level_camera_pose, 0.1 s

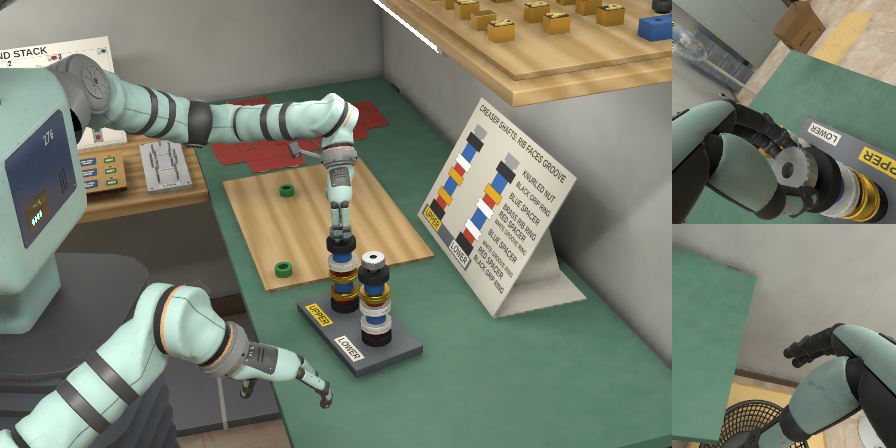R -105 708 842, 4 94 34, 99 0 -12, 81, tips 13 -10 103, 18 89 104, 3 90 105. L -39 780 1368, 0 100 0, -13 0 99, 33, tips 14 -15 104, 20 -60 105, 5 -61 105. Base. Camera 1765, -3 49 87, 100 6 0
R474677461504594534599500488081t500500500i500500500m500500500 L490695592500600500487500599033t500500500i500500500m500500500 B500500500

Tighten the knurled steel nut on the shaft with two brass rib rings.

L490695592500600500531500595018t498489498i499504499m500506498
